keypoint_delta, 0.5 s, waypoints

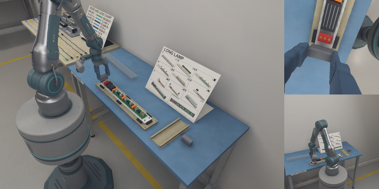R -273 776 1111, 0 100 -1, -77 -1 -63, 55. Base. Camera 853, 1 64 77, 100 -1 0

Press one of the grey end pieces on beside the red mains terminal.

R502508499491500496507500507 B500500500
